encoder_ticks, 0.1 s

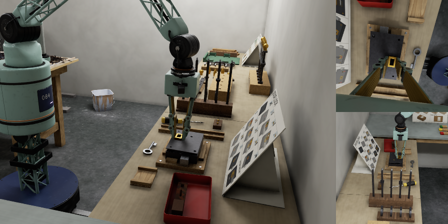R joints 16 55 85 1 41 -107, 889 -243 851, 0 1 -100, -100 0 0, 28. Torso joints 150. Base. Camera 1087 -1349 1362, -20 91 -35, 97 23 4
2231,2669,3014,2060,2515,832,28,150,0,0,2048

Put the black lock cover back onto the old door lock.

2231,2667,3020,2056,2503,829,1,150,0,0,2048
